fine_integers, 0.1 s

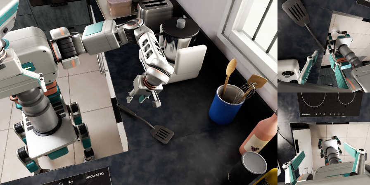R 415 55 349, 0 0 -100, 0 -100 0, 144. L 480 467 180, -40 -18 -90, -23 -93 29, 48. Camera 1029 211 910, -59 30 -75, 46 89 -1
41503,5469,34855,31416,12,25,14388,48018,46711,18018,28110,-4146,-5490,4762

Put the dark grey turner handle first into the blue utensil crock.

41505,5442,34840,31414,0,-7,14400,50485,48819,13716,28394,1074,-7360,4765
